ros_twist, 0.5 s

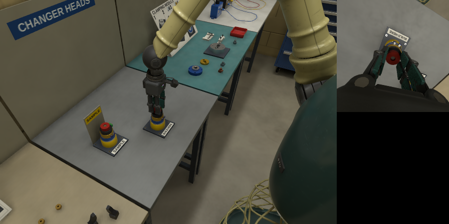R 631 -248 123, 1 0 -100, 23 97 1, 32. Camera 481 426 755, 11 -71 -70, -99 -15 0

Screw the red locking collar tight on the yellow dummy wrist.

twist: {linear: {x: 0.001, y: 0.002, z: -0.001}, angular: {x: 0.00, y: 0.00, z: -2.13}}
gripper: {position: 0.022}
